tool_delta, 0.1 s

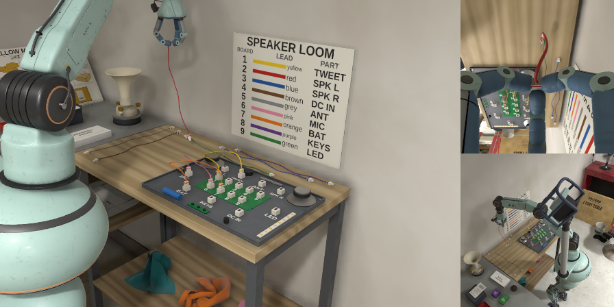R -184 249 1489, 0 100 0, 95 0 31, 7, tips 0 -14 132, 10 6 132, -8 5 130. Base. Camera 603, 1 39 92, 100 -2 0

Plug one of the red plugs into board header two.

R503503483500500500493t500508495i487492489m508496494 B500500500
